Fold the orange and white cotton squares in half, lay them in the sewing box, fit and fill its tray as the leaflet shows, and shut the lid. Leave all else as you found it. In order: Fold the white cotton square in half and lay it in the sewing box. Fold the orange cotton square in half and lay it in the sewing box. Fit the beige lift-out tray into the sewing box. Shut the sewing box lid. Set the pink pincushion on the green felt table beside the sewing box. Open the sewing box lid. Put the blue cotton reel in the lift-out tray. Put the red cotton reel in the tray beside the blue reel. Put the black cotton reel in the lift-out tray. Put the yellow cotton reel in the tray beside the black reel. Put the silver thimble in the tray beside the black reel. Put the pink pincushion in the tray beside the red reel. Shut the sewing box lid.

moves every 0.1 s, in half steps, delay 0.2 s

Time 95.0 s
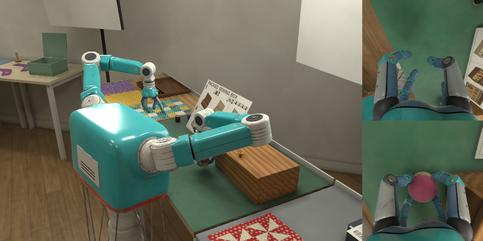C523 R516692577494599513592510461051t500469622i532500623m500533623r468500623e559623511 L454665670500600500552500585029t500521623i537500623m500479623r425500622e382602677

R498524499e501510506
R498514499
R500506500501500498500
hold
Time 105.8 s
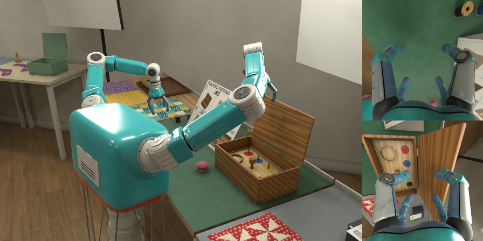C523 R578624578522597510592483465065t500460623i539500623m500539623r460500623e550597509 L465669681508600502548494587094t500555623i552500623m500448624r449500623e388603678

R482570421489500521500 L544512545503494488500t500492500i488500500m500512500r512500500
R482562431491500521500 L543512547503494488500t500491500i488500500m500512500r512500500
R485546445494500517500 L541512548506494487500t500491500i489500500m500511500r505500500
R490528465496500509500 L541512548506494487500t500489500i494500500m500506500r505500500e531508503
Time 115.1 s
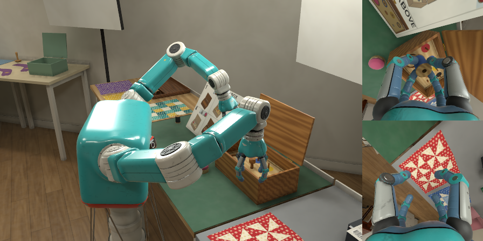C523 R549644476500600500556500417065t500460623i539500623m500539623r460500623e494607431 L553655595533594499570476568027t500520622i521500622m500480623r481500622e494589653

hold
hold
hold
hold
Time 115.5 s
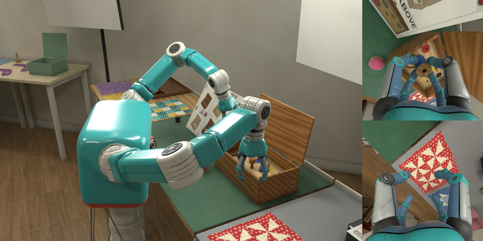C523 R549645477500600500556500417065t500460623i539500623m500539623r460500623e495607431 L553655596533594499569476568027t500520622i521500622m500480623r481500622e493589653

L514504485500496500500 B500500500
L533512467499490502500
L548518448501486503500t500488494m501519490
R502498501 L567526441501480503500
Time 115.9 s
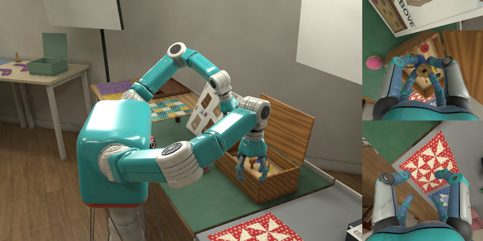C523 R548645476500600500556500417065t500460623i539500623m500539623r460500623e494607432 L555656593533594500568476569027t500520622i521500622m500480623r481500622e494589652

R504500505 L572534440500478504500
L565530437498480503500
R494494498 L549526446500488500500
R497496498 L538528460500494500500
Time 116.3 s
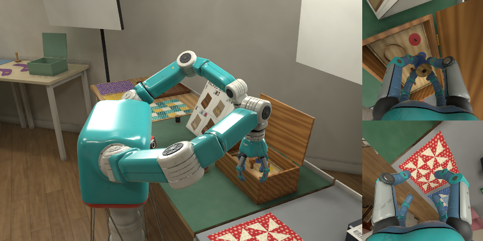C523 R549645477500600500556500417065t500460623i539500623m500539623r460500623e494607432 L570663581529596505558479579027t500520622i521500622m500480622r481500622e505595634

R498498499 L522536481500496500500
L506538494
L498522499
L497506501
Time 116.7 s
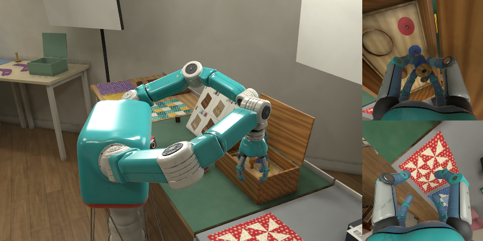C523 R549645477500600500556500417065t500460623i539500623m500539623r460500623e495607432 L577671574528596506554479581027t500520622i521500622m500480622r481500622e511605621

hold
hold
L498496499
L498500499
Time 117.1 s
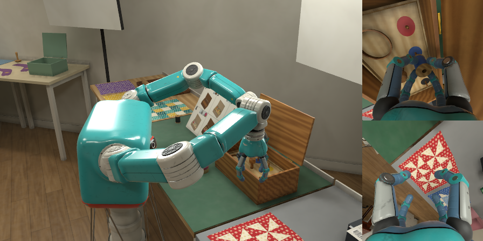C523 R549645477500600500556500417065t500460623i539500623m500539623r460500623e495607432 L577673574529596506554479581027t500520622i521500622m500480622r481500622e511606621

L497506501
L499510502
L499508502
L499508502
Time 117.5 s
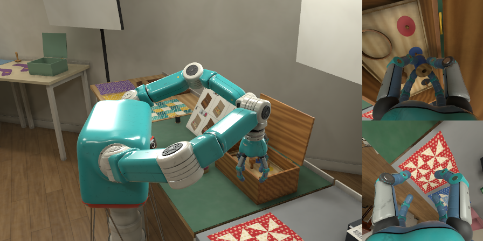C523 R549645477500600500556500417065t500460623i539500623m500539623r460500623e495607432 L577674574529596506554479581027t500520622i521500622m500480622r481500622e512606621

L497508501
L497508501
L498508499
L500508500
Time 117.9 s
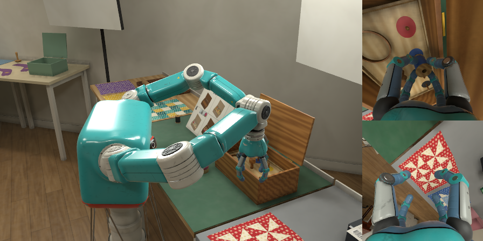C523 R549645477500600500556500417065t500460623i539500623m500539623r460500623e495607432 L577676574529596506554479581027t500520622i521500622m500480622r481500622e512607621

L499508502
L497508501
L497508501
L499508502
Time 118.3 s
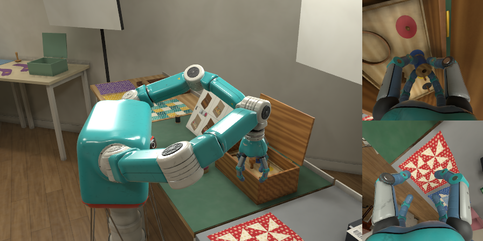C523 R549645477500600500556500417065t500460623i539500623m500539623r460500623e495607432 L577679574529596506554479581027t500520622i521500622m500480622r481500622e512609621

L500508500i482500491m501519490r516500493
L498508499
L497508501
L497508501
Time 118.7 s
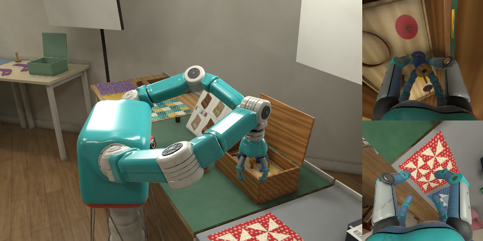C523 R549645477500600500556500417065t500460623i539500623m500539623r460500623e495607432 L577682574529596506554479581027t500520622i521500622m500480622r481500622e513610621

L498508499
L499504502
hold
hold
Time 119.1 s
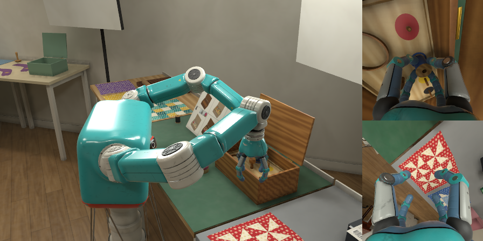C523 R549645477500600500556500417065t500460623i539500623m500539623r460500623e495607432 L577684574529596506554478581027t500520622i521500622m500480622r480500623e513611621

Lt500491496i486500494m501514493r513500495
Lt500497499i495500498m500505498r504500499
Lt500501500i501500500m500499500r499500500
Lt500502500i502500500m500498500r498500500
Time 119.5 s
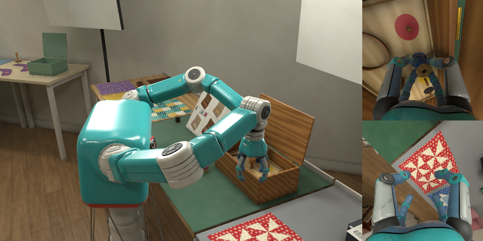C523 R549645477500600500556500417065t500460623i539500623m500539623r460500623e495607432 L577684574529596506554479581027t500520622i521500622m500479622r480500623e513611621

Lt500503500i503500500m500497500r497500500
Lt500504500i504500500m500496500r496500500
Lt500506500i506500500m500493500r493500500
Lt500505500
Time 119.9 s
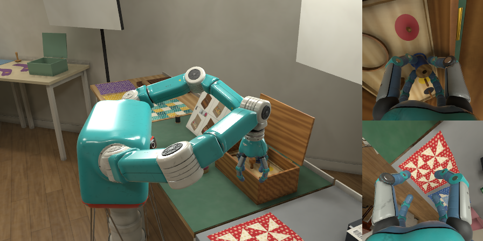C523 R549645477500600500556500417065t500460623i539500623m500539623r460500623e495607432 L577684574529596506554479581033t500523622i523500622m500476623r477500623e513611621

Lt500504500
Lt500502501i502500501
Lm500498501
Lm500498501r499500500
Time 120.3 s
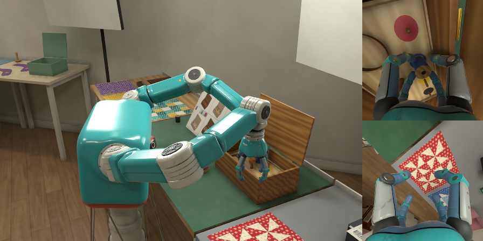C523 R549645477500600500556500417065t500460623i539500623m500539623r460500623e495607432 L577684574529596506554479581044t500529622i528500622m500471623r471500623e513611621

L498494499m500498501
L498474499
L494452501500498500500
L484448518499490502500m500500499
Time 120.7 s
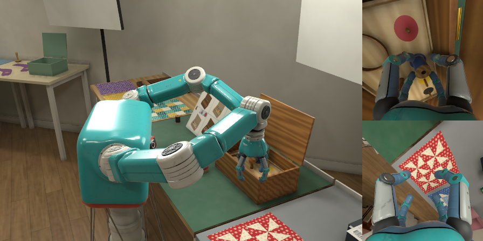C523 R549645477500600500556500417065t500460623i539500623m500539623r460500623e495607431 L577683574529596506554479581046t500529623i529500623m500470624r471500623e513611621

L472456536501482503500
L459458557500472504500m500501500
L448456569498464506500
L443456577497462505500e463448562
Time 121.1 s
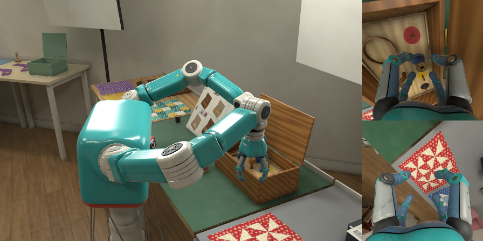C523 R549645477500600500556500417065t500460623i539500623m500539623r460500623e495607431 L573673580527596508546480586046t500529623i529500623m500470623r470500623e511605625

L442456579496462507500e457450563
L442458582496462507500
L444460583497460508500
L444460583497460508500
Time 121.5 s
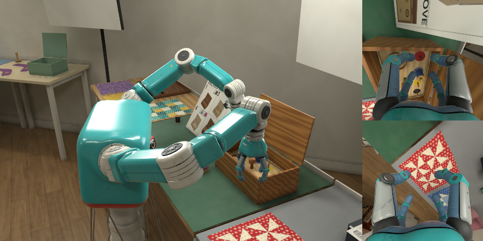C523 R549645477500600500556500417065t500460623i539500623m500539623r460500623e495607432 L561664597520597512520484597046t500529623i529500623m500470623r470500623e503593639

L446460584497462505500
L445464586495462504500
L447466589495460504500
L451470590495460504500
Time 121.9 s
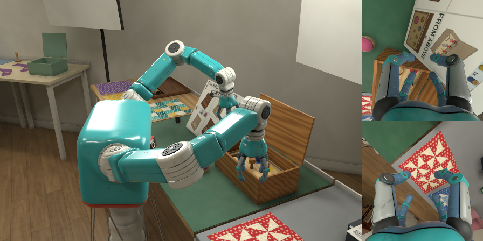C523 R549645477500600500556500417065t500460623i539500623m500539623r460500623e495607432 L549656615512598514491487599046t500529623i529500623m500470624r470500623e492587654

L456476593495462504500
L460482598495462504500
L465488601493462503500e442516556
L470496602493460503500
